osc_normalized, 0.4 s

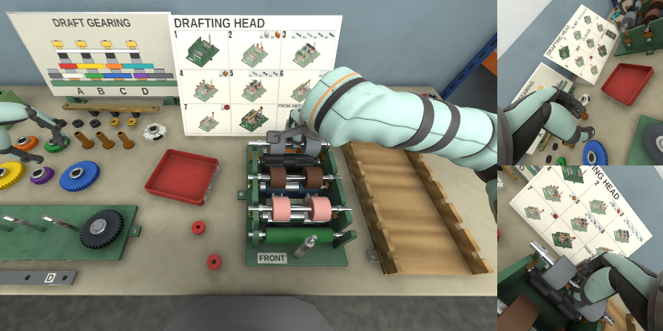R 486 -98 123, 0 0 -100, 100 -1 0, 7, tips 13 29 104, 18 48 105, 4 49 105. L 412 347 191, 0 -1 -100, -91 42 0, 27, tips 13 -20 104, 18 -59 105, 3 -59 106. Base. Head 0 42. Camera 198 1 459, 56 0 -83, 0 -100 0

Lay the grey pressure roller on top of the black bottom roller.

[0.008, 0.002, -0.076, -0.024, 0.009, -0.035, 1.00, 0.000, 0.000, 0.000, 0.000, 0.000, 0.000, 0.000, 0.000, 0.000, -0.001, -0.002, 0.001, 0.000, 0.000, 0.000, 0.34, 0.000, 0.000, 0.000, 0.000, 0.000, 0.000, 0.000, 0.000, 0.000, 0.000, 0.000, 0.000, 0.000, 0.000]
